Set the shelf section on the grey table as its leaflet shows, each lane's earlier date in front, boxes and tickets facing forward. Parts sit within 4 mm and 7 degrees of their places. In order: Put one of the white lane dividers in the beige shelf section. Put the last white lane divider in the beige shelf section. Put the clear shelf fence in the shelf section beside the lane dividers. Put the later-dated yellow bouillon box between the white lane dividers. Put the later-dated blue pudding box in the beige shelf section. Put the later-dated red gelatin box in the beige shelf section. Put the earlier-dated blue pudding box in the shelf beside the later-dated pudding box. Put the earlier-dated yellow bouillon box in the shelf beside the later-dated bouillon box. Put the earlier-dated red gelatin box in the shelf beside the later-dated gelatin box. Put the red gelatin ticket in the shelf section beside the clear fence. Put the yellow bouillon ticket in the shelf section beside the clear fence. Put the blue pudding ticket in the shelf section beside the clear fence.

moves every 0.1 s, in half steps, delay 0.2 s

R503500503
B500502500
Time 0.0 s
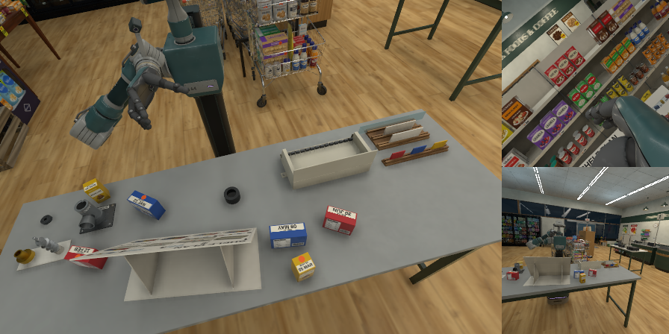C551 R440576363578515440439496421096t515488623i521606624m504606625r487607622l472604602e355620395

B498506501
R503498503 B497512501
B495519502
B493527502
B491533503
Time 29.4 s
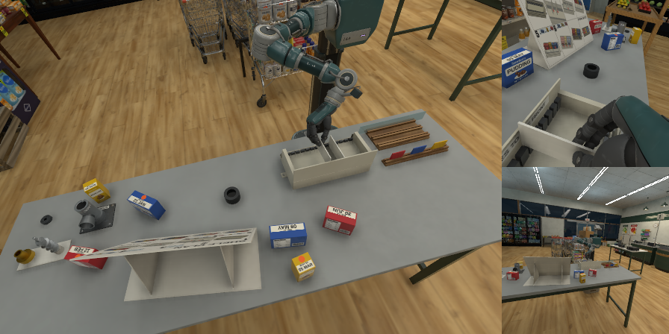C551 R544662404505589455403494478000t516539624i524553625m507552625r490543556l478542551e501602476

R501510503
R501510503
R501510503
R501510503
R502510501
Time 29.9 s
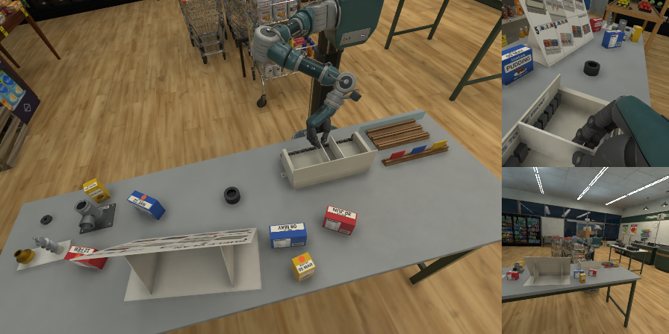C551 R544665404505589455403494478000t516539624i524553626m507552625r490543556l478542551e501603476

R502508501
R501510503
R501510503
R501512503
R503508503
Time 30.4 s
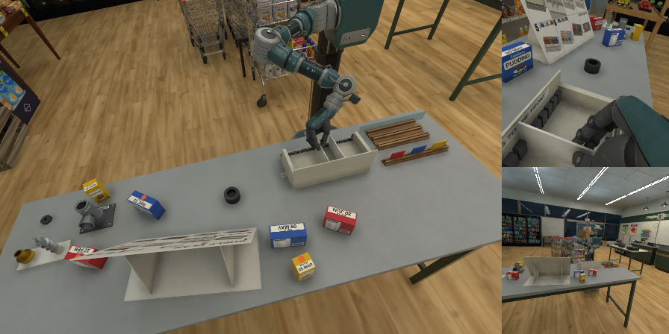C551 R544667404505589455403494478000t516539624i524553626m507552625r490543556l478542551e502604476

R501504503
hold
hold
Rt501506498i499497499m499496498
R502498501t499500500i500499500m500499500
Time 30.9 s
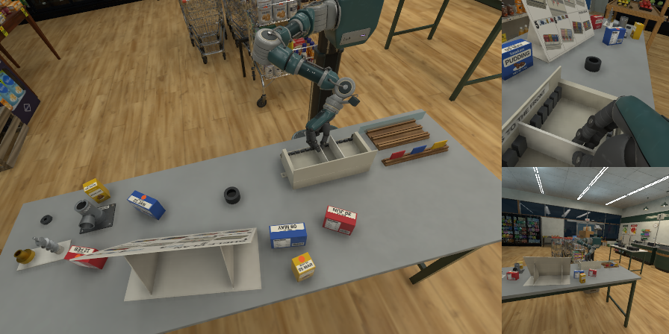C551 R544669404505589455403494478000t516539624i524553626m507552625r490543556l478542551e502605475

Rt500499500i500501500m500501500
R504496501t500499500i500502500m500502500
Rt500498500i500503500m500503500
R501492503t500498500i500503500m500503500
R501484503t500493500i500509500m500508500r500500503l501498502e497488503
R503470503t500495500i499507500r500499504l500499502
R512454508r501497505l500499504
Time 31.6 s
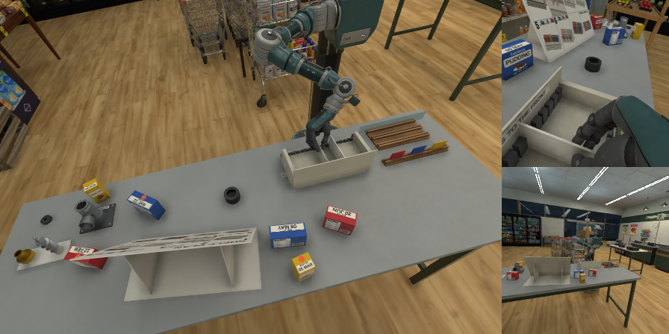C551 R544668403505589455403494478005t516536624i525556626m507556625r490543556l478542551e502605475

R527442515500496500500m499502500r500498506l500499503
R558446529500484500500r500500504l501497504
R587460543502470501500r500501503l501498503e513476494
R606478551504458499500r500500502l501499503e516480490
R607488553506452500500t499500500e518486489
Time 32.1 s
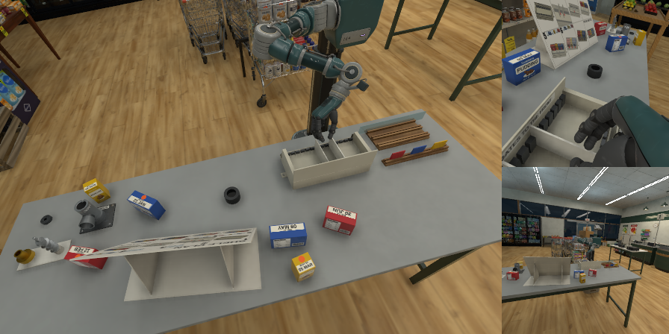C551 R552657407508589455404494471016t516531624i524563626m506562625r490541563l478539556e502600476

R603494552506448500500r500499501e511494491
R600496549506444502500r500500501l500500501e516494490
R599498546504442501500r500500501e513492492
R599498546504442501500l500501501e511494491
R597498546506440502500e516494490
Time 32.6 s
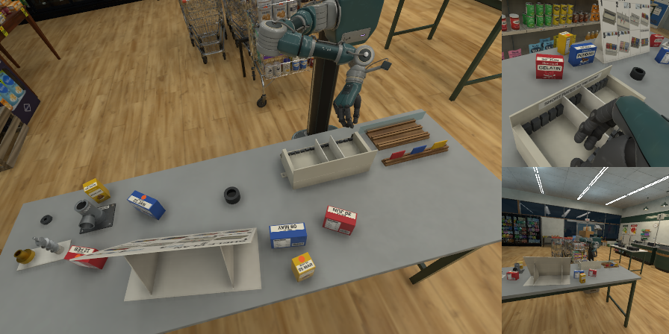C551 R578655420524591467426495433016t515531624i524563626m506562625r490540566l479538559e507597473

R597498546506440502500e518494489
R597498546504440501500e525492487
R599498546503442503500
R600500547503444503500
R604506548503444503500e546500475
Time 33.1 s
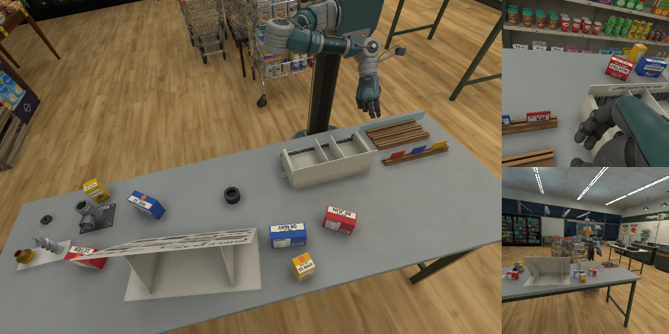C551 R602655432534593486468497405016t515531624i524563626m506562625r490540566l479539560e512595469

R604518550503448503500e555504472
R602534550501452503500e569510470
R584556540501462503500e560526471
R560568530499472502500e545538477
R531560516500484500500e523538486
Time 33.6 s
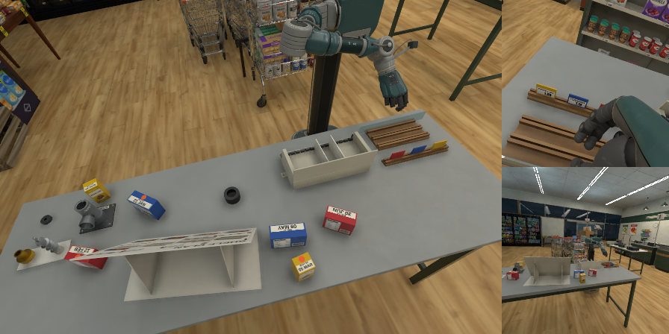C551 R627660444533594503513499401016t515531624i524563626m506562625r490540566l479539560e526595462

R512542508
R503520503
hold
R501500503
hold
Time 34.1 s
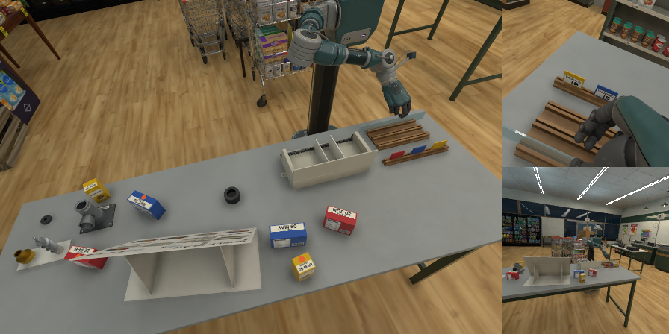C551 R633671447532594507522499403016t515531624i524563626m506562625r490540566l479539560e533602459

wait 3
R502500501
hold
R501502503
hold
hold
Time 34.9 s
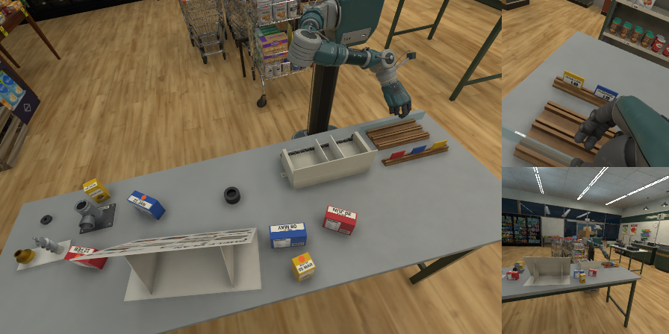C551 R633671447532594507522499402016t515531624i524563626m506562625r490540566l479539560e533602459

hold
R501520503499500502500
R501540503
R503552503
R501544503e509526497
R501528503
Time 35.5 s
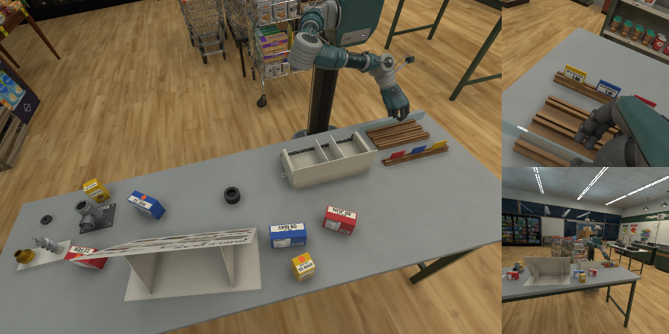C551 R633677447531595507522499403016t515531624i524563626m506562625r490540566l479539560e534605459

hold
hold
hold
Rt500502500i500495499m500497500
Rt500505500i500493499m500495500
Rm500495500
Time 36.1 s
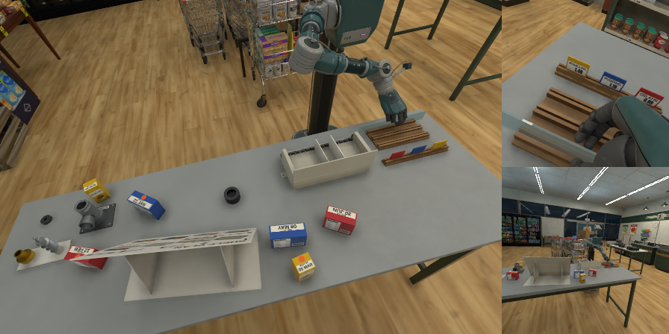C551 R633681447532595507522499402016t515531624i524563626m506562625r490540566l479539560e535608458

Rt500504500i500495500m500495500
Rt500504500i500496500m500495500
Rt500504500i500496500m500495500
Rt500504500i500496500m500495500
Rt500502499i500499499m500499499
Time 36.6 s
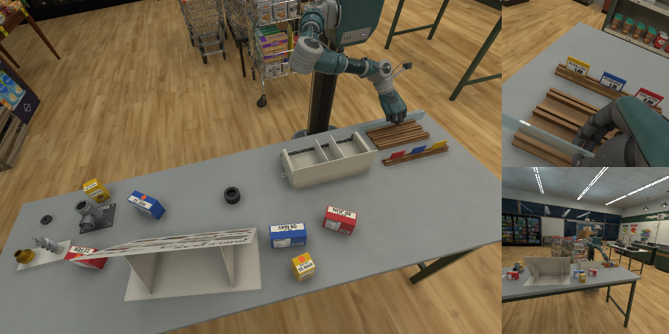C551 R633681447531595506522499402002t515537624i524554625m506555626r490540566l479539560e535608458

Rt501507498i499497499m500497498r500500498l500500499
Rt501513495i498495497m500495496r500500497l500500497
R501500503t502514495i498494498m499494497l501500497
Ri498493498m499493497r500500497
Ri499493498r500500497l501501498
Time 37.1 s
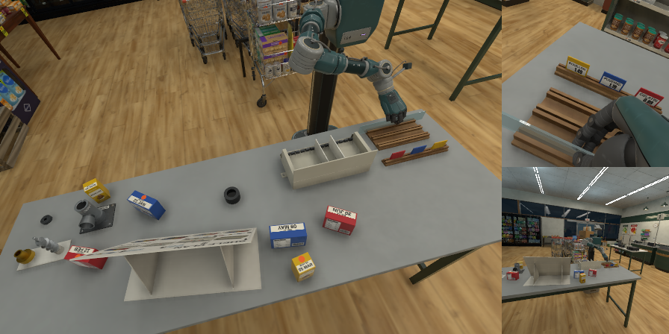C551 R633681447531595506522499402000t515539624i523553625m507553625r490540564l478539558e535608458

Rl500500498
Ri499493497r500500497l500500498
Rl500500498
R501492503t501513495r500501497l500501498
R501478503
R505460504498500499500r500501498l500501498
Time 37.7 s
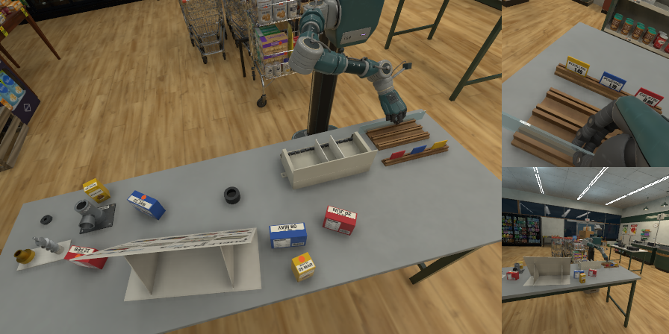C551 R633681447532595506522499402000t515539624i524552625m506553625r490540560l479540554e535608458

R508442507
R517422512r499501498e510450503
R527402519497502501500e522436503
R536396524496502499500e528434505
R536402526496502499500e527438507
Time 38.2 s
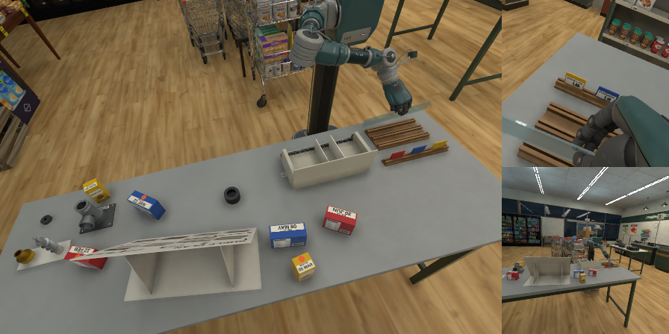C551 R635668448532595505522498402000t515539624i524552625m506553625r490542557l478541552e535602458

R529426520e523454505
R522456516
R514482509
hold
hold
